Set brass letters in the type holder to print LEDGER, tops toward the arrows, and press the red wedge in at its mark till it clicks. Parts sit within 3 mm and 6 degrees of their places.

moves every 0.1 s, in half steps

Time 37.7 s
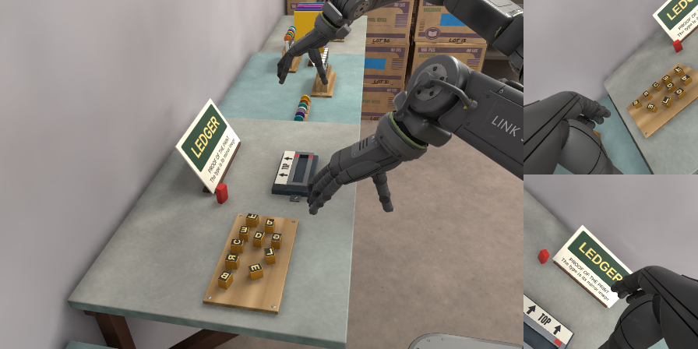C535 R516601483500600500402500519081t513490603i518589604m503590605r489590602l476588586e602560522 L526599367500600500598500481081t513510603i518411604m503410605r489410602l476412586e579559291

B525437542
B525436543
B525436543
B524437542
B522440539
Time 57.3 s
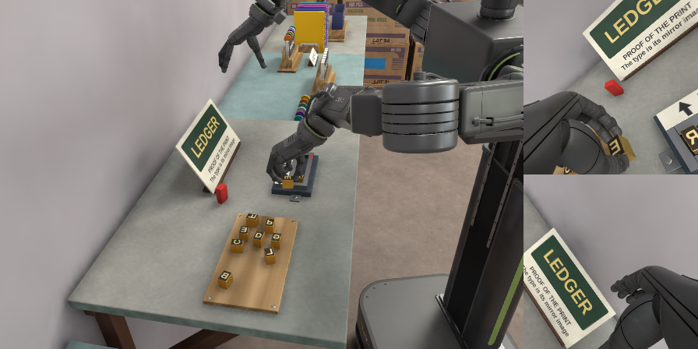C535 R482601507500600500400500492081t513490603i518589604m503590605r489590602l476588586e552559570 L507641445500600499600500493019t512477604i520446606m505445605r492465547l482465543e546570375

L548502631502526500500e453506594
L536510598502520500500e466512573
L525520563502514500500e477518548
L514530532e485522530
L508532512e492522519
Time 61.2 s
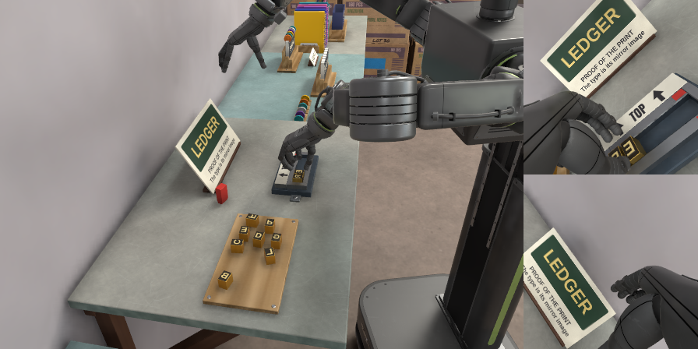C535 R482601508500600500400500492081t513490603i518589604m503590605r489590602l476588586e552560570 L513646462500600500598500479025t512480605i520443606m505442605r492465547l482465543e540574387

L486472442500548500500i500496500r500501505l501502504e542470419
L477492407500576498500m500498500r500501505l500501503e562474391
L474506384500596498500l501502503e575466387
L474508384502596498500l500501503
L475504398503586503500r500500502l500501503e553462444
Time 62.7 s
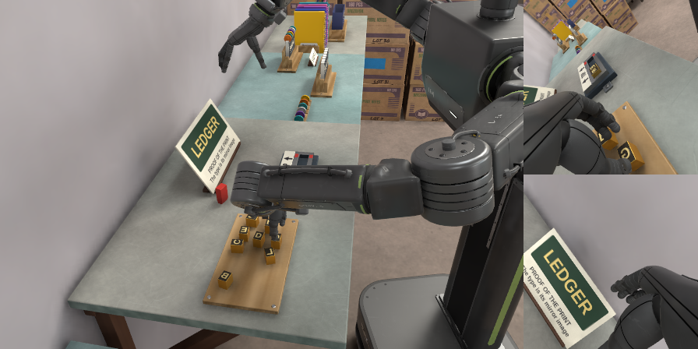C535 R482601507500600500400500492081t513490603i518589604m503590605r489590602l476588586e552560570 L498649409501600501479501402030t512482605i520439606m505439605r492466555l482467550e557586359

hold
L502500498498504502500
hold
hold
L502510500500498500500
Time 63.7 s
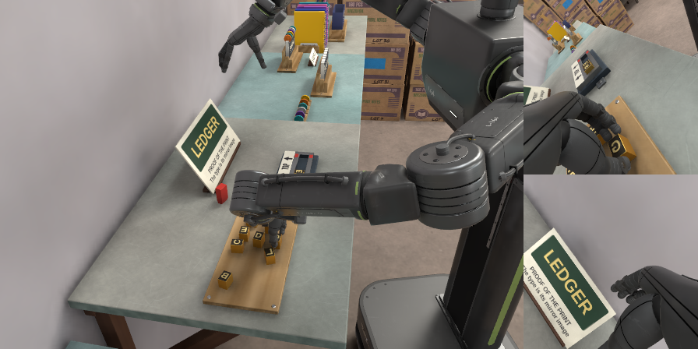C535 R482601507500600500400500492081t513490603i518589604m503590605r489590602l476588586e552560570 L498654408500600500478500402024t512479605i520443606m505442605r492466555l482467550e556589360

Lt500495500i500506500m500505500
Lt501500500i499502500m500506500
Lt501496499i499503499m500502499
Lt501491497i499505498m500503498r500500499l500500499
Lt501485496i499507498m500504498r500500497l501500498
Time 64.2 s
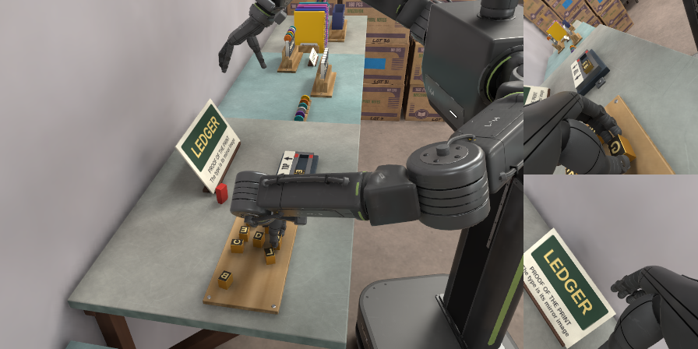C535 R482601507500600500400500492081t513490603i518589604m503590605r489590602l476588586e552560570 L498654408500600500478500402021t513479605i520446606m506445605r492466555l482467550e556589360

Lt501485496m499505498
Li499507498m499506498l501499498
Lr500500498l501500498
Lr500500498
Lr500500498l500500498
hold
Lr500500498l500500498
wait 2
Lr500499498l500499499
hold
L502498502
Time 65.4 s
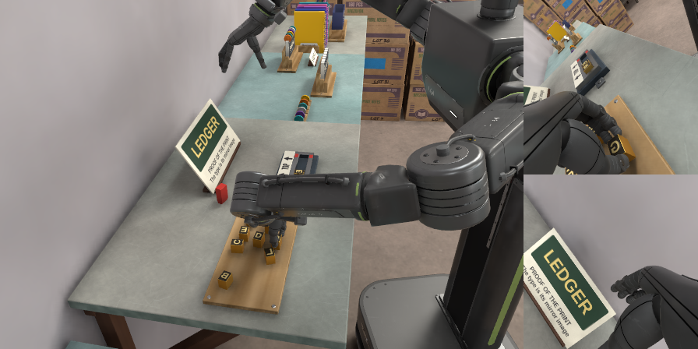C535 R482601507500600500400500492081t513490603i518589604m503590605r489590602l476588586e552560570 L498654408500600500478500402019t512477604i520446605m505445605r492465548l482466544e556589360

hold
Lr499499499l500499499
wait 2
L502488500
L502474500
L503452505500496500500
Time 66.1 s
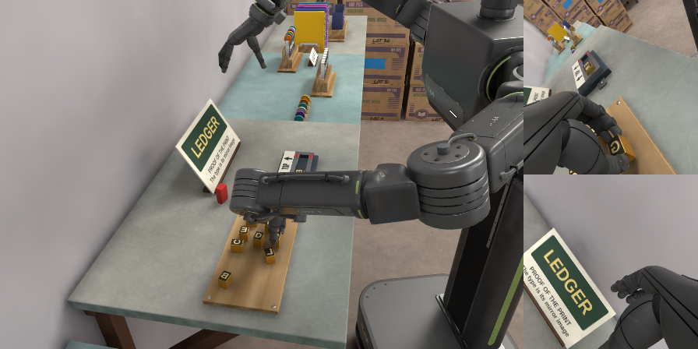C535 R482601507500600500400500492081t513490603i518589604m503590605r489590602l476588586e552560570 L498652408500600500478500402019t512477604i520446605m505445605r491464547l482465543e556588359

L506436511500490500500
L511434535500474500500e515462487
L519448563498452500500e518460483
L528468600498424500500e515452489
L534482626498404500500e506438501
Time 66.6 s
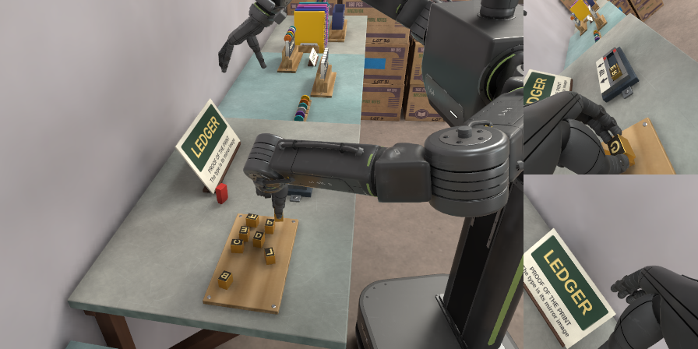C535 R482601507500600500400500492081t513490603i518589604m503590605r489590602l476588586e552559570 L501642419501600498507498400019t512477604i520446605m505445605r491464547l482465543e559581357

L537492631502402502500e491424521
L536494620503412503500e478404544
L534494608505422503500e469408561
L535496604504426501500e459444565
L537498606504424501500e453500557
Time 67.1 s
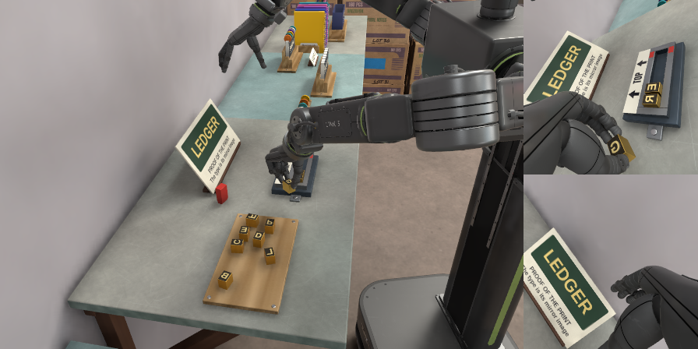C535 R482601507500600500400500492081t513490603i518589604m503590605r489590602l476588586e552560570 L506642439501600497557497418019t512477604i520446605m505445605r491464547l482465543e555565364

L534498610504418501500e441534565
L530496617505410505500e429542591
L529494625505402505500e421532630
L527498614505412505500e429526638
L523506591503432505500t500486496e447516624
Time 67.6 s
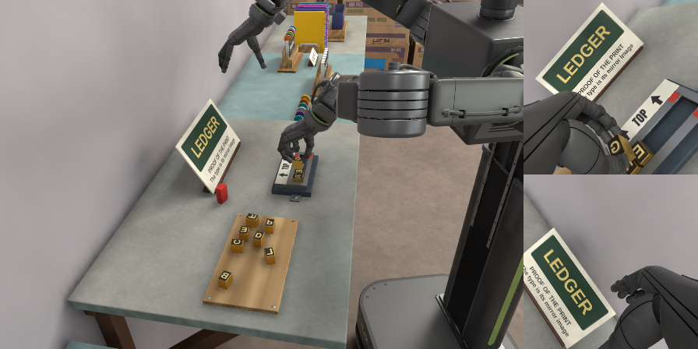C535 R482601507500600500400500492081t513490603i518589604m503590605r489590602l476588586e552560570 L513642464501600499595499469019t512477604i520446605m505445605r491464547l482465543e542570383

L516520557502456502500e468504591
L511530527e483500562
L507532508
L502528498
L502518498
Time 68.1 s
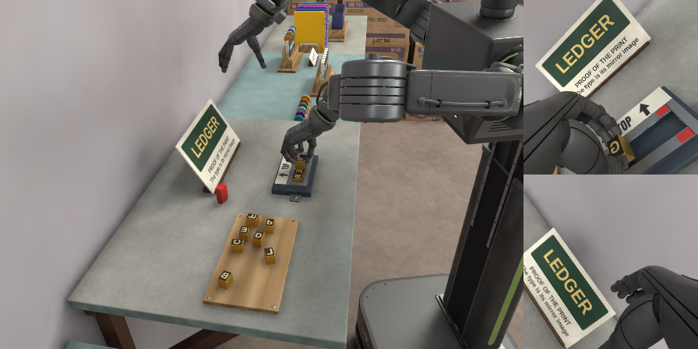C535 R482601507500600500400500492081t513490603i518589604m503590605r489590602l476588586e552559570 L514647470501600500599499483019t511477604i520446605m505445605r491464547l482465543e537572396

hold
hold
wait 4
L501498496t502487497
hold
hold
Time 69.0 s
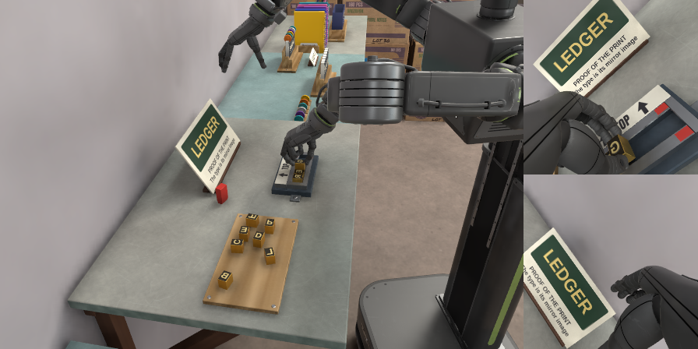C535 R482601508500600500400500492081t513490603i518589604m503590605r489590602l476588586e552560570 L514648469501600500599499483019t511477604i520446605m505445605r491464547l482465543e537572396

L503498497
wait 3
L502500498500498502500
L501502496500496502500
L501506494
L501508494
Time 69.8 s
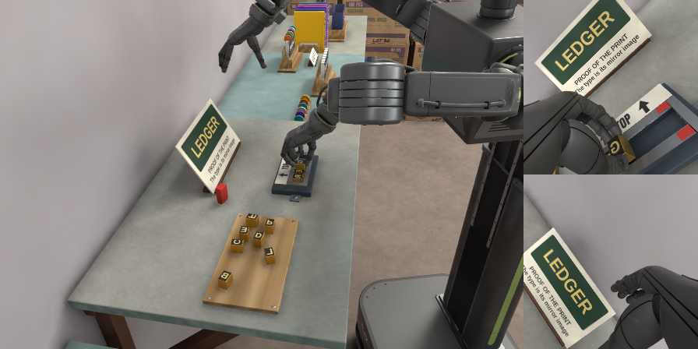C535 R482601508500600500400500492081t513490603i518589604m503590605r489590602l476588586e552560570 L514649469500600500599500484019t511477604i520446605m505445605r491464547l482465543e537573396

L501510494
L501512494
L502512492
L502512492
L502508492
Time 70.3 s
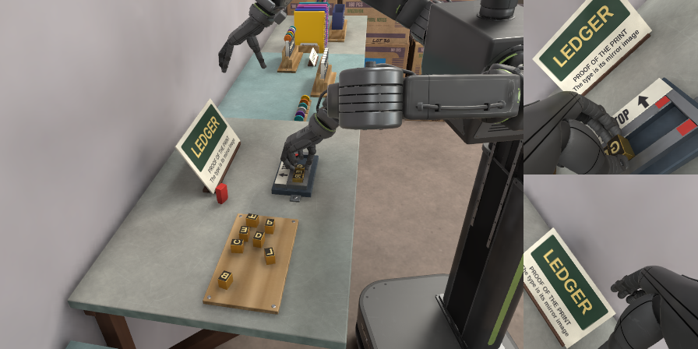C535 R482601508500600500400500492081t513490603i518589604m503590605r489590602l476588586e552560570 L514651468500600499599500485019t512477604i520446605m505445605r491464547l482465543e537575396

L501506494
hold
hold
hold
L501498496t502488497
L501496496t501494499i500503499m500502499
